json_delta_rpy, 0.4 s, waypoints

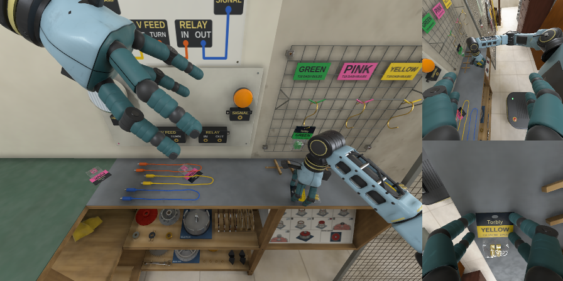R 494 -315 14, 1 1 -100, 94 -33 0, 52, tips 19 -35 131, 19 34 131, -19 35 131, -19 -39 131. L 333 34 429, 8 -77 -63, -100 -2 -9, 112, tips 19 66 131, 19 -66 131, -19 -66 131, -19 66 131. Base. Head 0 37. Camera 139 0 516, 80 0 -61, 0 -100 0

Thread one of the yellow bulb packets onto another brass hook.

{"right": {"position": {"x": 1.5, "y": -0.7, "z": -2.7}, "rotation": {"roll": -0.5, "pitch": 0.2, "yaw": 0.2}, "grip": 0.28, "thumb": {"thumb_x": 0.0, "thumb_y": 6.0, "thumb_z": 0.0}, "index": {"index_x": 0.0, "index_y": -6.2, "index_z": 0.0}, "middle": {"middle_x": 0.0, "middle_y": -7.4, "middle_z": 0.2}, "ring": {"ring_x": 0.0, "ring_y": -1.0, "ring_z": 0.0}}, "left": {"position": {"x": 0.8, "y": -0.6, "z": -0.3}}}
